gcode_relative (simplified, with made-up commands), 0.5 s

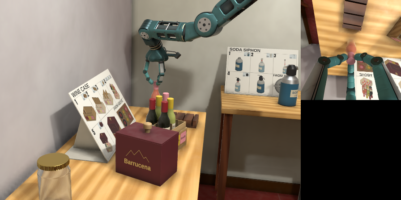R 575 -139 189, 0 0 -100, 22 98 0, 22, tips 0 -19 152, 17 10 152, -16 9 152. Base. Camera 28 1242 537, 37 -89 -28, -92 -39 2

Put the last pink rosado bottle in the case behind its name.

G91 G1 X0.1 Y0.0 Z4.1 A0.0 B0.0 C1.5 S2.1
M100 (thumb) 0.0 16.2 -9.2
M100 (index) -21.6 -12.1 -14.6
M100 (middle) 21.1 -12.3 -15.2
